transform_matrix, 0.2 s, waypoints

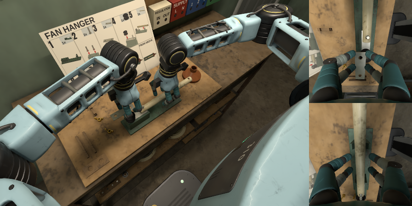R 412 -115 87, 1 1 -100, -100 3 -1, 37, tips 19 -27 131, 19 26 131, -19 26 131, -19 -27 131. L 434 36 121, 0 0 -100, -100 5 0, 20, tips 19 18 130, 19 -18 131, -19 -18 130, -19 18 131. Base. Camera 161 178 625, 39 -38 -84, -65 -76 5
right matrix: -0.033 -0.999 0.008 0.412 -0.999 0.033 0.008 -0.115 -0.008 -0.007 -1.000 0.087; gripper: 0.037; thumb: 0.019 -0.027 0.131; index: 0.019 0.026 0.131; middle: -0.019 0.026 0.131; ring: -0.019 -0.027 0.131
left matrix: -0.051 -0.999 -0.003 0.434 -0.999 0.051 0.003 0.036 -0.002 0.003 -1.000 0.121; gripper: 0.020; thumb: 0.019 0.018 0.130; index: 0.019 -0.018 0.131; middle: -0.019 -0.018 0.130; ring: -0.019 0.018 0.131
base: 0.000 0.000 0.000

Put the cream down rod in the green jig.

right matrix: -0.085 -0.996 0.007 0.414 -0.996 0.085 0.008 -0.122 -0.009 -0.006 -1.000 0.108; gripper: 0.028; thumb: 0.019 -0.023 0.131; index: 0.019 0.021 0.131; middle: -0.019 0.021 0.131; ring: -0.019 -0.022 0.131
left matrix: -0.051 -0.999 -0.003 0.434 -0.999 0.051 0.003 0.036 -0.003 0.003 -1.000 0.121; gripper: 0.005; thumb: 0.019 0.003 0.124; index: 0.019 0.007 0.119; middle: -0.019 0.005 0.120; ring: -0.019 -0.007 0.119
